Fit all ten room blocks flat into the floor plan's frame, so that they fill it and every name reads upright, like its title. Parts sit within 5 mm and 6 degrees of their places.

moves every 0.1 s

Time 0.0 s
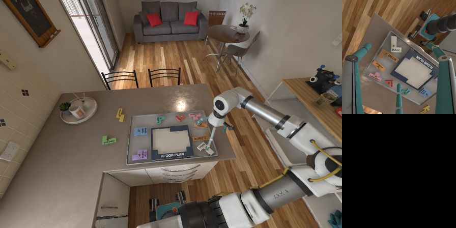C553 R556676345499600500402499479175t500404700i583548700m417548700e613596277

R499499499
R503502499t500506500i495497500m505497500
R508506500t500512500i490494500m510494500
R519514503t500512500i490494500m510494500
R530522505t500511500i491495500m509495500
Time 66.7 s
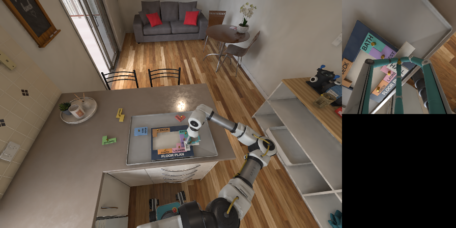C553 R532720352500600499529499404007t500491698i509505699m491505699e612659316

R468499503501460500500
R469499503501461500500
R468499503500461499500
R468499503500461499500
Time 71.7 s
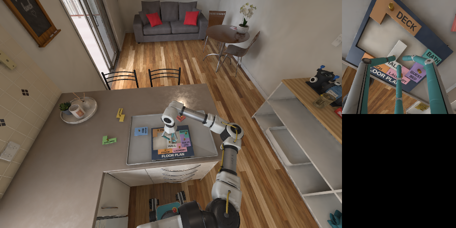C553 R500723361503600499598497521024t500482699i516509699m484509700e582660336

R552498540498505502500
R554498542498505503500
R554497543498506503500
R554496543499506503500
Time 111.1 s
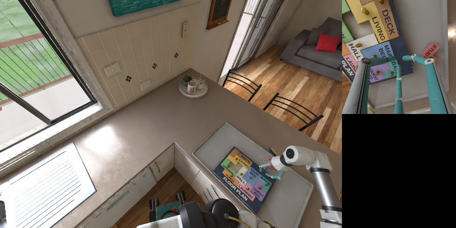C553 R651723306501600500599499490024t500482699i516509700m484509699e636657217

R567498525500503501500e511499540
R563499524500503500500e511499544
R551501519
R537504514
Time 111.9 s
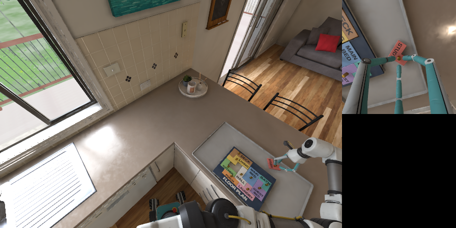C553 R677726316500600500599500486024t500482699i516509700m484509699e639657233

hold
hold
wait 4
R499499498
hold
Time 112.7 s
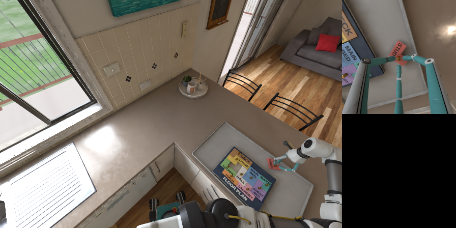C553 R677726316500600500599500486024t500482699i516509700m484509699e640657233

hold
hold
hold
R498502499
R498506498
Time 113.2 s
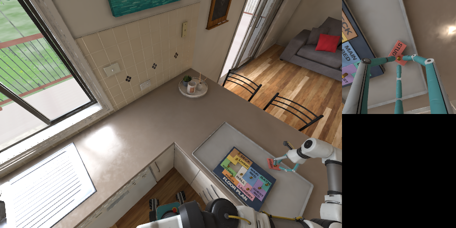C553 R677727316500600500599500486024t500482699i516509700m484509699e640657233

R498512498
R499515498
R499514498
R499511499
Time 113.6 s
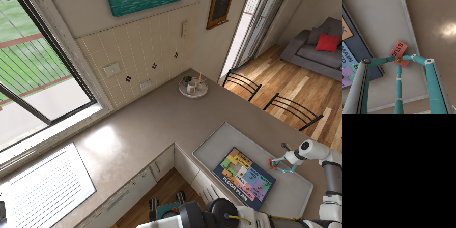C553 R677731315500600500599500486024t500482699i516509700m484509699e639657233

R499506499500499500500
hold
hold
R499498500500500500500
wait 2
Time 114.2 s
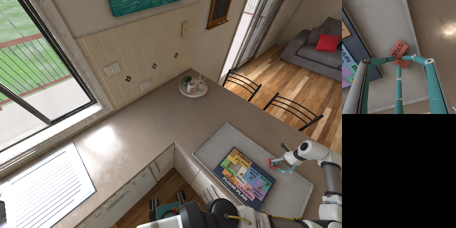C553 R677733315500600500599500486024t500482699i516509700m484509699e639658233

Rt500504500i496497500m504498500
hold
Ri495498500m504498500
Rt500504500i495498500m504498500
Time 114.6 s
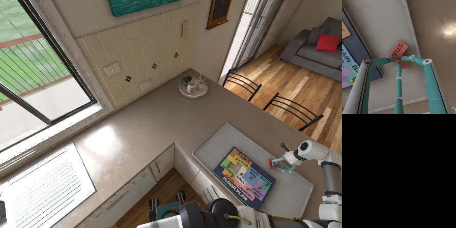C553 R677733315500600500599500486015t500486699i512507700m488507699e639658233

Ri495498500
Rt500504501i495497500m504498501
Rt500499500i500499499m499500500
Rt500505498i493495497m507496497
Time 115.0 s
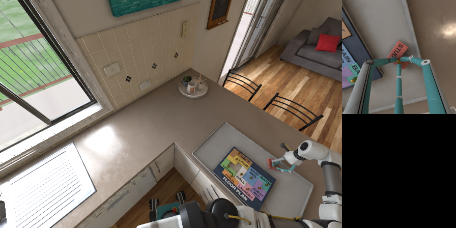C553 R677733315500600500599500486011t500487700i510506700m490506700e639658233

Rt500511495i486491493m514492493
Rt500515494i480489491m519489491
R498496499t500512496i484491493m515491494
R498492499t500509497i488492495m512493495e501504505
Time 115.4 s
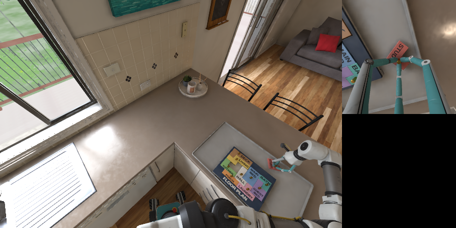C553 R677732315500600500599500486007t500489698i508505699m491505699e639658233

R495482499
R489468499
R474463499500496500500
R454467498500489500500e498497489
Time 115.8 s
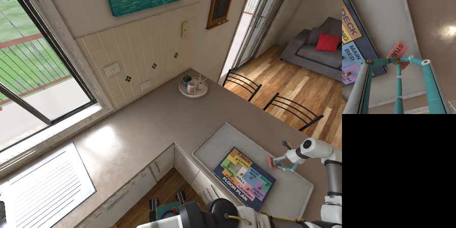C553 R672723315500600500599500488008t500489698i508505699m491505699e639657231

R438479498500480500500e497501485
R429489498500473500500t500510497i487491495m513492495e497503486
R426495498500468500500t500511496i485490493m514491494e497503487
R425497498500465500500t500513495i483489492m516490493e498503492
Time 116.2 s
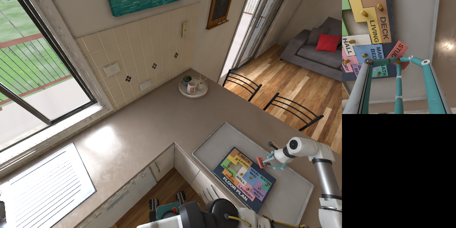C553 R650720314501600501598499518007t500489698i508505699m491505699e638657226

R425498498500464500500t500514495i482489492m517489492e499503496
R425499498500464501500e500503499
R426499498500466501500e501503502
R428499498500469501500e502502506
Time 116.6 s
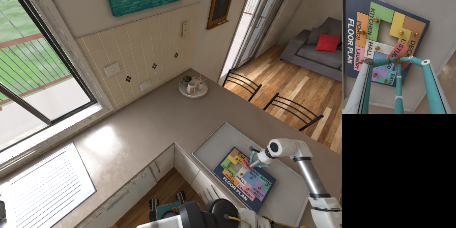C553 R627720314501600501583498555007t500489698i508505699m491505699e638658225

R437500498500475501500t500511496i485490494m514491494e502500510
R452504498500482501500t500509497i488492495m512493495e502501508
R470507498500489501500i487491495m513492495
R485508499500494501500i488492495m512493495
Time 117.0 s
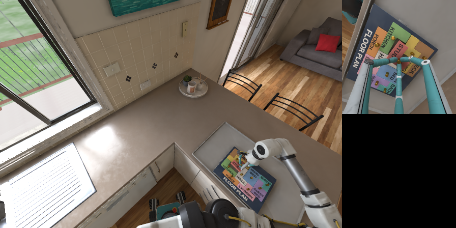C553 R612721313501600501571499571008t500489698i508505699m491505699e639658227

R494506500
hold
hold
R499499499
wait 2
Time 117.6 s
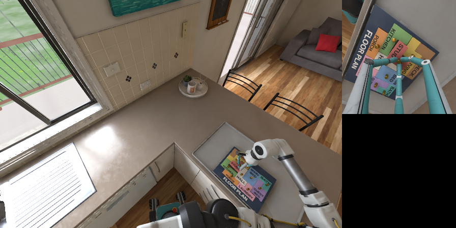C553 R611723313500600501570499572008t500489698i508505699m491505699e639658228

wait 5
R499499499501498501500
R500501499501496502500
R501504499502495503500
R501507499502495503500
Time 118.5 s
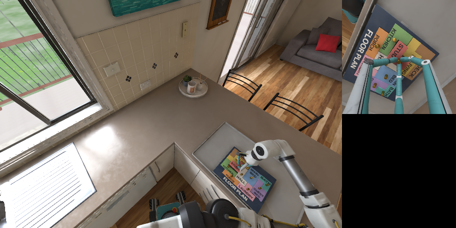C553 R611723313498600502567500574008t500489698i508505699m491505699e639658226

R500509499
R499509499
R499508499m511492495
R499507499
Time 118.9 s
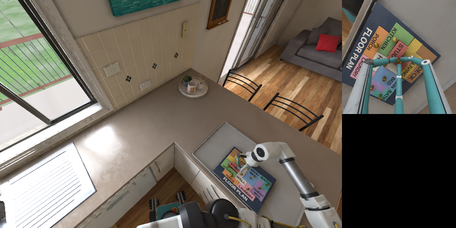C553 R611727313496600503565500576008t500489698i508505699m491505699e638658225

R499506499
R499505500
R499505500
R499504500
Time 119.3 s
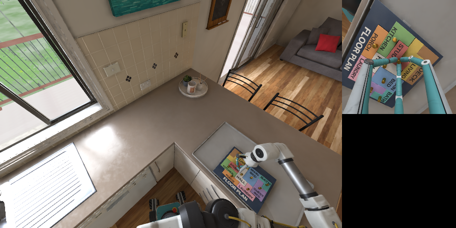C553 R611729313496600503565500576008t500489698i508505699m491505699e638658225

R499504499
R499504499
hold
hold
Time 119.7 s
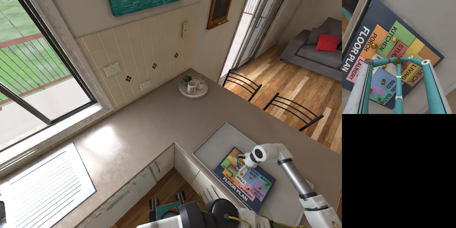C553 R612731313496600503565500576008t500489698i508505699m491505699e638658224

hold
Rt500507498i491493496m509494497
R499498500t500502499i497498499m503498499
R499496500t500499500i501500500m499500500
R499495500t500499500i501501500m499501500
R499493499t500499500i501501500m499501500
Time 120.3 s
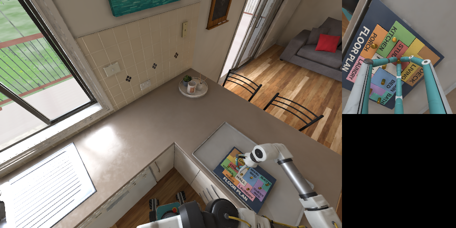C553 R612730313496600503565500576011t500487699i510506700m490506699e638658224

R499491499t500498500i502501500m498501500
R499488499t500494500i506503500m495503500e500503499
R498485500i507504500m494503500e500503502
R498483500t500496500e500502502
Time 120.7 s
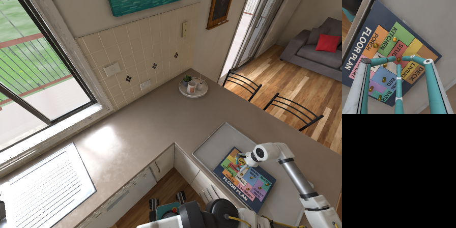C553 R612727313496600504565500576022t500482699i515509700m485509699e638659225

R498480500e500500503
R499470499t500499501e500500504
R499459499m499501501e501498506
R499450499m499501500e502494506
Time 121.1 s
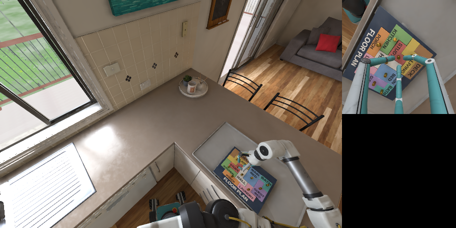C553 R612718313496600504565500576027t500480700i518511700m483510699e639658225

R499448499e502486506
R499453499e501479504
R499460499e500477503
R499471500e499478502
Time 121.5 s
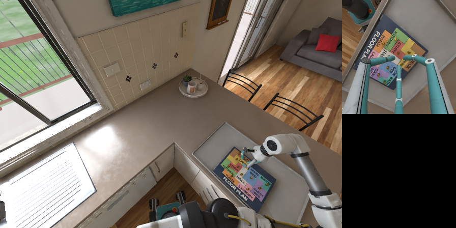C553 R612703313496600504565500576028t500480700i518511700m482510699e639653227

R498480500e499484501
R498489500
hold
hold
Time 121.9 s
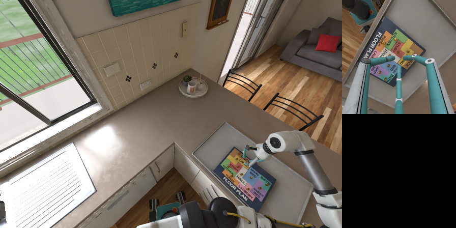C553 R611698313496600504565500576028t500480700i518511700m482510699e639649228

hold
hold
hold
hold
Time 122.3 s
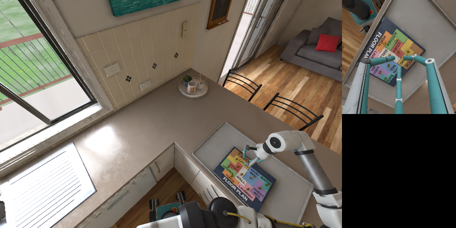C553 R611698313496600503565500576028t500480700i518511700m482510699e639649228

hold
hold
hold
hold
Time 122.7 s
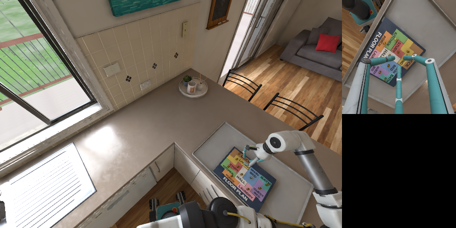C553 R611698313496600503565500576028t500480700i518511700m482510699e639649228

done
